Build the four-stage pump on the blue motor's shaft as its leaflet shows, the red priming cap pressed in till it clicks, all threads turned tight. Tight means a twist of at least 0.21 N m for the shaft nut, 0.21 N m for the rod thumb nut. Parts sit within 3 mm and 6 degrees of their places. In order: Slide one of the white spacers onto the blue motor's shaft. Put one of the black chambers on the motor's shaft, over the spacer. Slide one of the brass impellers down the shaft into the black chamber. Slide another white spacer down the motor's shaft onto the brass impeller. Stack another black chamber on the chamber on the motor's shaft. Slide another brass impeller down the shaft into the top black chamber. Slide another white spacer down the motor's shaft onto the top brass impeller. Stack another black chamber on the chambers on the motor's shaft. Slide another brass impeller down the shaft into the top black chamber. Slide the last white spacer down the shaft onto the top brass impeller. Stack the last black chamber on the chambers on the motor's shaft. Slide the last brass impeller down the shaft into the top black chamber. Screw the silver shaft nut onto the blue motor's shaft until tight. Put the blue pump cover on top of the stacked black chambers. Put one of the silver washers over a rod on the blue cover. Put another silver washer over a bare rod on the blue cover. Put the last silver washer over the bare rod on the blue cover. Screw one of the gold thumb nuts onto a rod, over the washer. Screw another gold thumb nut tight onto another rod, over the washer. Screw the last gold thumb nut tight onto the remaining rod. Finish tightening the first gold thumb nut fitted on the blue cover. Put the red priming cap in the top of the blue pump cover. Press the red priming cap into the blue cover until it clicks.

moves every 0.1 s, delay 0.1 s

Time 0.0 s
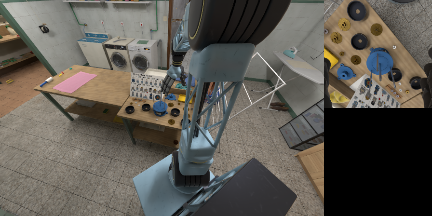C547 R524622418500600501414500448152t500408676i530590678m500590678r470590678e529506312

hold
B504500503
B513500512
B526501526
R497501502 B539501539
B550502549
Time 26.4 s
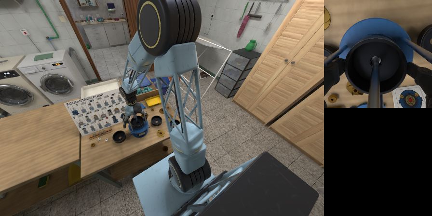C547 R451672376501600494404500474093t500437676i530595677m500554678r470599675e505514329

Rt500499500m500501500
hold
Rt500499500
Rt500499500m500501500
Rt500497501m500503500
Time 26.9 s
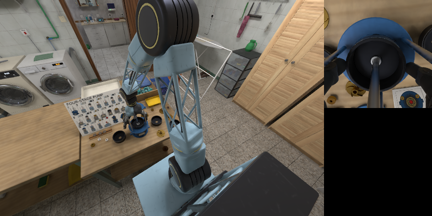C547 R451673377501600494404500474097t500435676i530595677m500556678r470599675e504515330

Rt500496501
hold
Rt500495500i500514493m500504500r500511493
Rt500494499i500517491m500507500r500515491
Ri500521487m500509500r500515490
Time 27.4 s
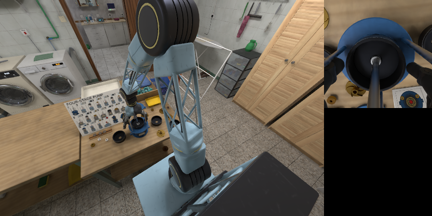C547 R451673377501600494404500474106t500430677i530601674m500560678r470604672e504515330

Ri500517487r500513490
Ri500511491r500510491
Rt500501500i500508493r500512490
Ri500505496
R500494500t500503500
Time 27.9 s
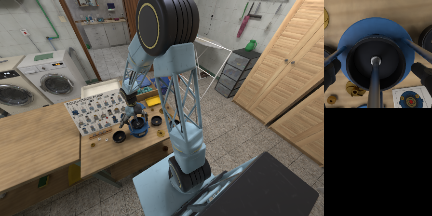C547 R451673377501600494404500474118t500426676i530622659m500567678r470620662e504515330

R500484500r500503497
R500469500t500503500
R500454500
R500443500t500503500m500496500
R500439500t500506500m500493500
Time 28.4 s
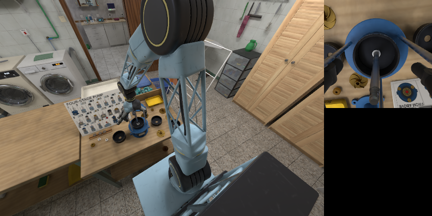C547 R451659376501600495404500474115t500429676i530624657m500567678r470621660e508511323

R500440500t500509500m500490500
R500444501t500511500m500489500
R505453500t500509500m500488500
R514466498t500507500m500488500
R528484496t500506500m500488495
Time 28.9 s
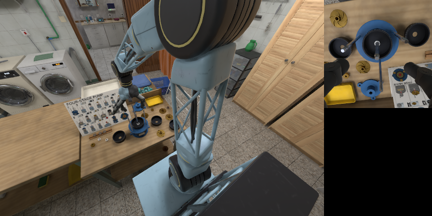C547 R452632376501600495404499473089t500440676i530624657m500553678r470621660e517505305

R542503493t500507500m500488489
R550519491499498500500t500508500m500489485
R551530491499494500500t500509498m500490487
R547538491500489499500t500510493m500490492
R542543492500485499500t500511488m500490497
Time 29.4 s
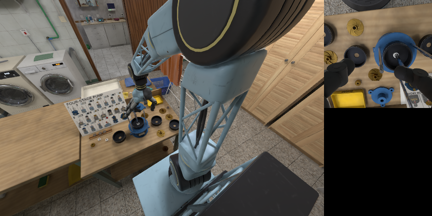C547 R474638373501600494405499468060t500450675i530624657m500534662r470621660e523503296

R537547493500482499500t500511484m500494499
R533551494500482500500t500511488m500495500
R528554495500482500500t500509493
R523555495501482500500t500507498
R519556496501485499500t500505500
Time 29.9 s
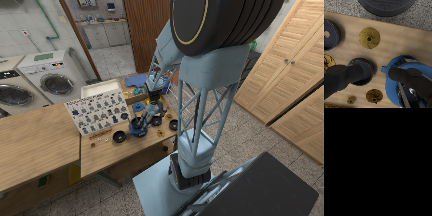C547 R491663370503600494419499441035t500467658i530624657m500525660r470621660e522505305

R515558497501491499500t500501502
R511557498501496500500t500503501r500505496
R506552499t500503500
R504542499r500503497
R501530500
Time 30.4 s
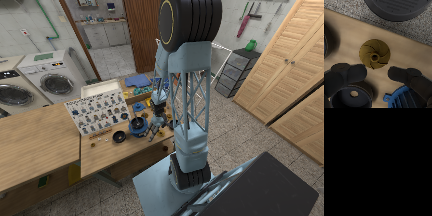C547 R497691369504600495427499432030t500472659i530624657m500525660r470625657e516513332

R500517499
R500507499
hold
hold
R501505501
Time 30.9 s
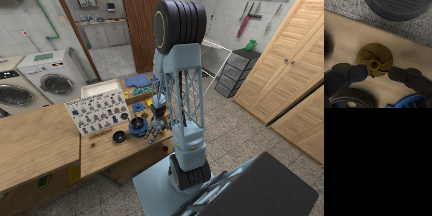C547 R497697368504600496426500432029t500473658i530624657m500525660r470625657e512518341

R501511502t500501500m500498500
R501515502t500504500m500495500
R500513502m500495500
R500507500t500504500m500495500
R500502500500500500500t500504500m500495500
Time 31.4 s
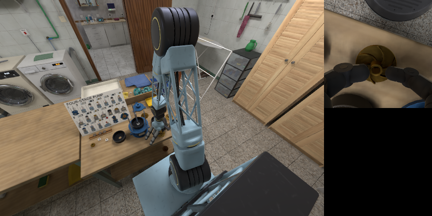C547 R498702369504600495426500432022t500476658i530624657m500521660r470625657e509521346

R500499500m500495500
R500498500t500498499m500495499
Rm500495500
Rt500500499m500499499
Rt500504499i500498502m500496498r500498502
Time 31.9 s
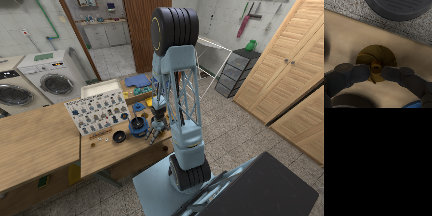C547 R497702369504600495426500432015t500476658i530624657m500514660r470625657e509521346

Rt500506498i500493506m500495496r500493506
Rt500506498m500494497r500493506
Rt500506498i500492506m500492497r500492506
R500499500i500492506m500491496r500492506
R500498500t500507497i500492506m500490495r500492506
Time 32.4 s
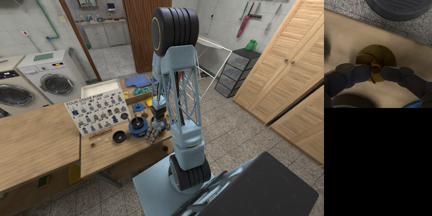C547 R498702369504600495426500432013t500478658i530616664m500514660r470617663e509521346

R500498500t500508496i500492505m500489494r500492505
R500493500t500509496i500492505m500488494r500492505
R500485500i500493504m500487493r500492505
R500472500i500492505r500492505
R500458500i500493504r500492505
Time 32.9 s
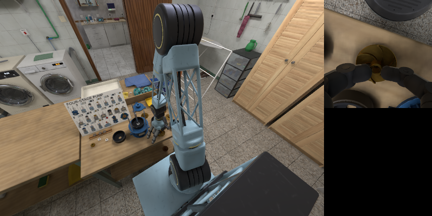C547 R498698369504600496426500432013t500478659i530605671m500514661r470605671e511519343

R500448500
R500443500
R499443500t500509495i500497501r500499500
R499443500499501500500
R498444501499504500500
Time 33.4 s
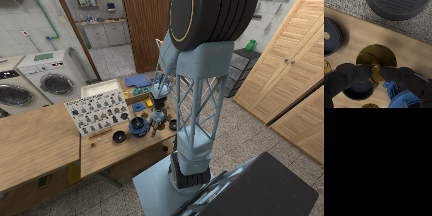C547 R497672369504600496426500432013t500478659i530598675m500514661r470598675e522507317

R495444502499510500500i500497501r500498501
R488445503499515500500
R480447504499516499500
R472452505500516499500
R465458507500516500500
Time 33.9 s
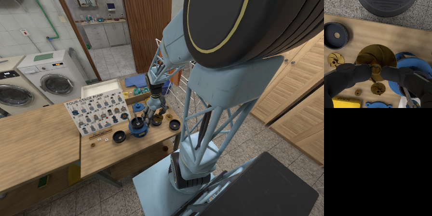C547 R492644370503600495415500448013t500478659i530595676m500514661r470596676e525503292

R458464507499517500500
R453470508499516500500
R449478509499513500500
R447485509500508500500
R449493509500504500500
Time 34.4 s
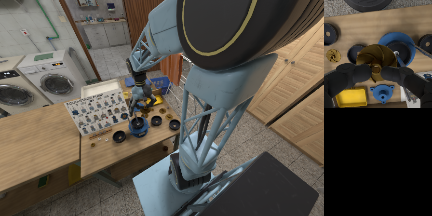C547 R467628374502600494404501473013t500478659i530595676m500514661r470596676e523503295

R453502508
R465508506
R479512504
R492510501
R498505500
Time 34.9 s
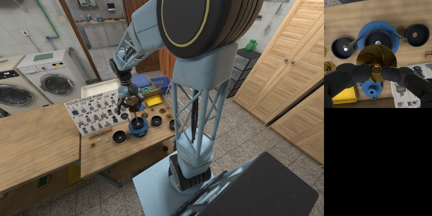C547 R452631376502600494404501474013t500478659i530595676m500514661r470596676e518505305

hold
R500499500500500501500
hold
hold
R501506501
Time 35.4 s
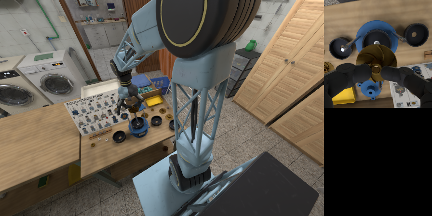C547 R451632376501600494404500474013t500478659i530595676m500514661r470596676e517505306

R502513501
R502520501
R501521500
R500520500
R499518500
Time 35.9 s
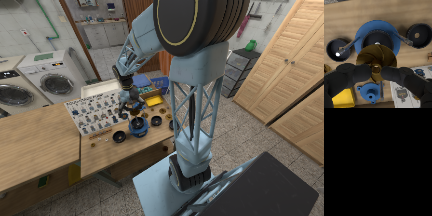C547 R452640377501600494404500474013t500478659i530595676m500514661r470596676e516506310

R500519499
R500521500
R500528500
R500535500
R500540500
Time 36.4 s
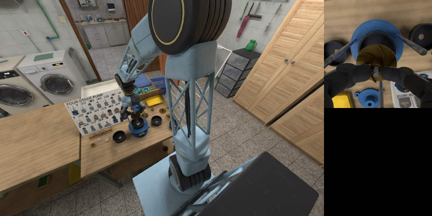C547 R451652377501600494404500474013t500478659i530595676m500514661r470596676e513508317

R500539500
R500535499
R500531499t500507496m500491495r500499500
R500522500t500502499m500497499
R500514500t500499500m500501500r500501500
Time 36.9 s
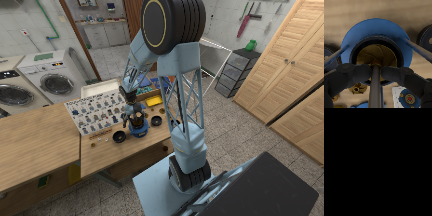C547 R451670376502600494403500474013t500478659i530595676m500514661r470595676e507513329

R501506500r500501500
Rt500498500m500502500
Rt500497500i500507497m500504500r500506497
Rt500495500i500518490m500507500r500515491
Rt500496499i500520489m500507499r500521487
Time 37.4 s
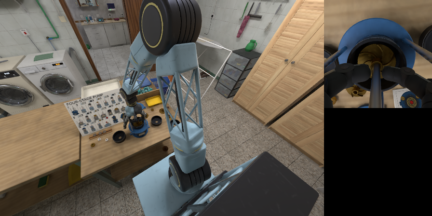C547 R451673377501600494404500474019t500476659i530601673m500518661r470602673e506515332

Rt500498499i500518488r500520486
Rt500500499i500514490r500514489
R500495500i500510492m500502500r500508493
R500486500t500499500m500502500r500505496
R500471500t500499500
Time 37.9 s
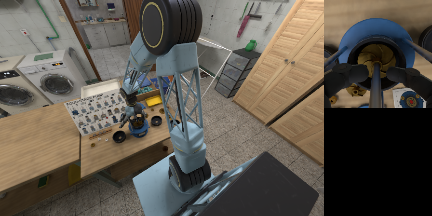C547 R451671376501600494404500474026t500474658i530624658m500523660r470623658e507514330

R500457500i500501499r500501499
R499448500
R499445501
R498451500r500504496
R497461499500499499500i500502498r500505496
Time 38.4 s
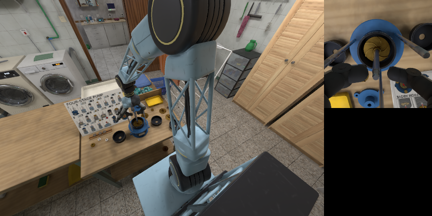C547 R451649377501600495404500474028t500473658i530623658m500524660r470621661e513508317

R488477496499497499500
R474494494499494500500
R461510490499492500500r500501499
R454521488500491500500
R452527486500490500500
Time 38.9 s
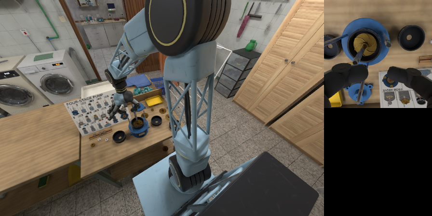C547 R438645373502600494407500464028t500473658i530623659m500524660r470625656e510509317

R452530486500489500500
R453532486500490500500e470518532
R453533487501492501500
R454534488501495501500
R455534487500497501500
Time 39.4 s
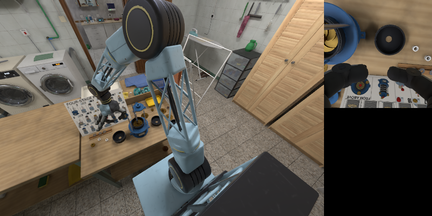C547 R414661366504600495413501450028t500473658i530623659m500524660r470625656e493519332

R456535487
R457536488
R456536488
R456537488
R458537488
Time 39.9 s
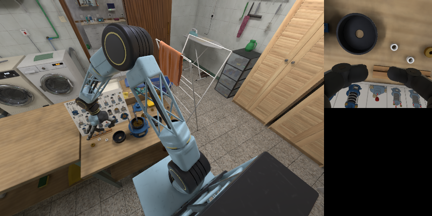C547 R394677360504600494414501449028t500473658i530623659m500524660r470625656e477529340

R459538489
R461537489
R466535491
R475529493
R484521496
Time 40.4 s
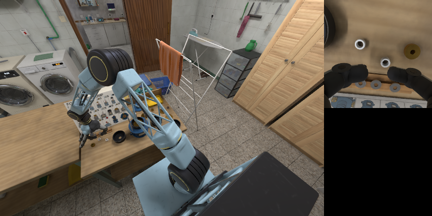C547 R375695354504600494414501450028t500473658i530623659m500524660r470625656e457546343

R492513498
hold
hold
hold
hold
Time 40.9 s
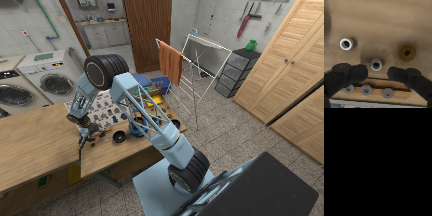C547 R372700353503600494414500450028t500473658i530623659m500524660r470625656e452551344

R500505501
R500511500t500502500i500502498m500498500
R500514500t500505500m500495500
R500512500
R500506500t500504500m500495500
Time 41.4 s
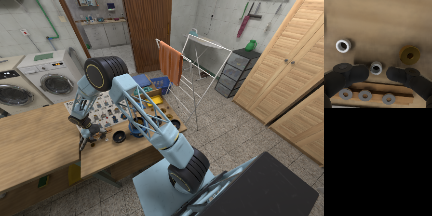C547 R372704353503600494414500450023t500475658i530622659m500522660r470625656e450553344

Rt500503500m500495500
R500499500t500503500m500495500
R500498500t500503500m500495500
R500498500t500504500m500495500
Rt500499500m500499500
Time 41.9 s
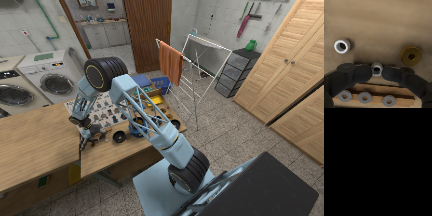C547 R372705353503600494414500450012t500479658i530622660m500515660r470625656e450553344

Rt500501498i500502498m500497498r500498502
Rt500503497i500498501m500494496r500494505
Ri500494505r500493506
R501494500t500506498i500493506m500493497r500493506
R501484500500502500500i500494504r500492506
